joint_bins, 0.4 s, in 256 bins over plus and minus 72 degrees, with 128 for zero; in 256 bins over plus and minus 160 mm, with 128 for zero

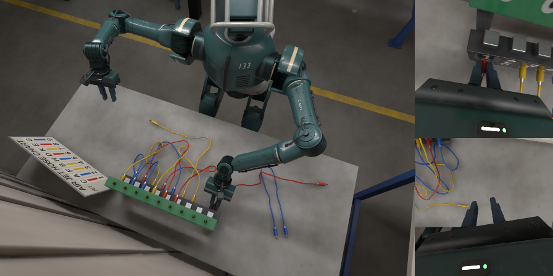R joints 121 97 -97 119 -85 94 13, 360 -432 1034, 32 6 -95, 17 -99 0, 28. L joints 102 26 -126 97 -128 51 91, 587 121 859, 63 0 -78, -3 -100 -2, 13. Torso joints 347. Base. Camera 743 190 1935, -36 -18 -91, -37 93 -3

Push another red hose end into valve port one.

128 128 128 128 128 128 128 66 127 127 128 124 128 126 126 0 128 128 128 128
